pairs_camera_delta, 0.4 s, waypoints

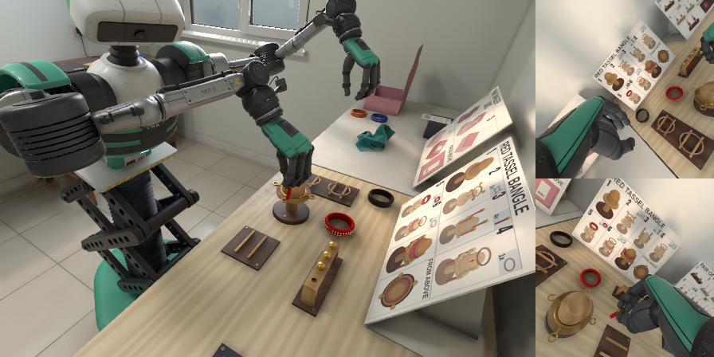R 53 -1 635, -5 84 54, 86 31 -40, 4, tips 15 36 124, 21 56 126, 4 56 125, -12 48 122, -28 50 109. L 235 -233 789, -6 83 55, -62 -46 63, 23, tips 15 -28 124, 21 -66 125, 4 -66 125, -12 -67 122, -27 -69 109. Base. Camera 503, 6 -84 -55

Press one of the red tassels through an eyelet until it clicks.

R: position x=-7 y=-5 z=+31 rotation rx=+0.2 ry=-0.2 rz=+0.1 grip=-4 thumb thumb_x=+3 thumb_y=+15 thumb_z=-5 index index_x=-1 index_y=-11 index_z=-4 middle middle_x=+0 middle_y=-5 middle_z=-2 ring ring_x=+0 ring_y=+0 ring_z=+0 little little_x=+0 little_y=+0 little_z=+0 | L: position x=+0 y=+0 z=+0 thumb thumb_x=+0 thumb_y=+0 thumb_z=-1 index index_x=+0 index_y=+0 index_z=+0 middle middle_x=+0 middle_y=+0 middle_z=+0 ring ring_x=+0 ring_y=-1 ring_z=+0 little little_x=+0 little_y=-1 little_z=+0
